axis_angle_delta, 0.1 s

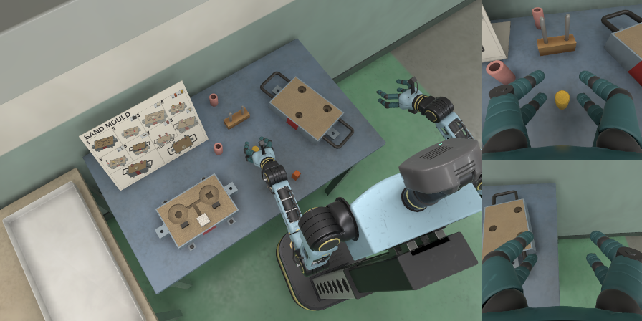R 476 -299 1083, 78 14 -61, 17 -98 0, 75, tips 19 -46 131, 19 46 131, -19 46 131, -19 -46 131. L 501 235 941, 82 0 -57, 0 -100 0, 46, tips 19 31 131, 19 -31 131, -19 -31 131, -19 31 131. Base. Camera -15 494 2324, 32 -12 -94, -35 -94 0

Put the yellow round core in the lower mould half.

right position: 0.0 0.0 0.0; gripper: 7.5; thumb: 0.0 -0.1 0.0; index: 0.0 0.0 0.0; middle: 0.0 0.0 -0.1; ring: 0.0 0.0 0.0
left position: 0.2 -0.1 -0.7; gripper: 4.6; thumb: 0.0 0.0 -0.1; index: 0.0 0.0 0.0; middle: 0.0 0.0 0.0; ring: 0.0 0.1 0.0
base: 0.0 0.0 0.0
